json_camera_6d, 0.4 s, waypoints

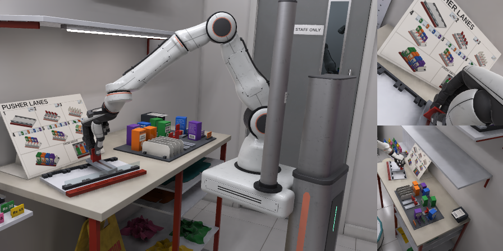R -365 97 1393, -3 93 36, -75 -26 61, 0, tips 21 56 176, 34 77 178, 9 77 177, -15 60 80, -31 59 73. Base. Camera 513, 5 -97 -22
{"arm": {"position": [-0.365, 0.097, 1.393], "rotation": [-0.661, 0.250, -0.707, -0.750, -0.261, 0.608], "gripper": 0.000, "thumb": [0.021, 0.056, 0.176], "index": [0.034, 0.077, 0.178], "middle": [0.009, 0.077, 0.177], "ring": [-0.015, 0.060, 0.080], "little": [-0.031, 0.059, 0.073]}, "base": [0.000, 0.000, 0.000]}

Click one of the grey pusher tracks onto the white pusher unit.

{"arm": {"position": [-0.364, 0.106, 1.393], "rotation": [-0.658, 0.250, -0.710, -0.753, -0.227, 0.618], "gripper": 0.001, "thumb": [0.023, 0.080, 0.167], "index": [0.031, 0.065, 0.173], "middle": [0.008, 0.066, 0.172], "ring": [-0.015, 0.061, 0.080], "little": [-0.030, 0.059, 0.073]}, "base": [0.000, 0.000, 0.000]}
